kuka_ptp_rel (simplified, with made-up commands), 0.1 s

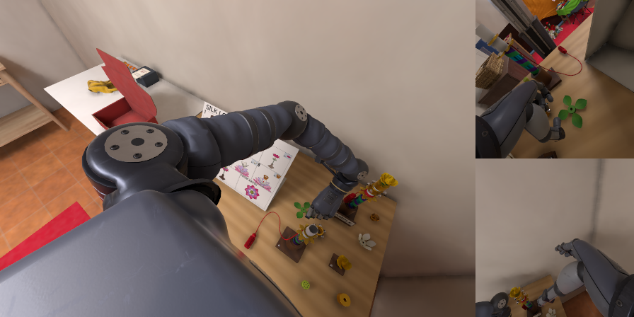R joints 35 47 0 132 54 -88 79, 510 -233 482, 37 64 -67, 90 -42 9, 96, tips 15 -12 123, 21 106 124, 4 106 125, -13 107 122, -28 104 102. L joints 74 5 -122 52 -51 78 45, 461 57 49, 0 0 -100, 99 15 0, 22, tips 16 -21 107, 16 -73 108, 6 -44 74, -10 -40 66, -21 -39 59. Torso joints 822. Base. Head 52 55. Camera 94 57 723, 35 45 -82, 79 -61 0

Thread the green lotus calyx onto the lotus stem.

L: PTP_REL {A1 -0.30, A2 -0.20, A3 -0.02, A4 -0.47, A5 -0.05, A6 -0.01, A7 -0.19}
L: GRIP(21.8)
